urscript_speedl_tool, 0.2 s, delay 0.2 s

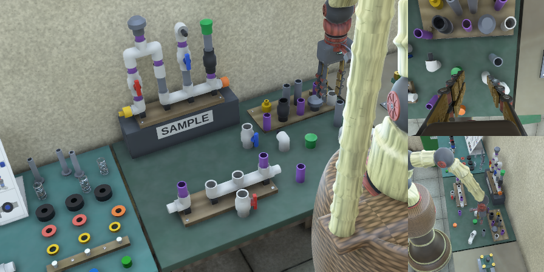R 318 907 1235, 0 100 -1, 93 1 37, 47. Base. Camera 1087, -6 65 76, 100 9 0

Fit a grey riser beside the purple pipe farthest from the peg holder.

speedl(in_tool([0.034, 0.089, 0.089, 0.00, 0.00, 0.00]), a=5)
rq_move(165)
set_base([0.000, 0.000, 0.00])
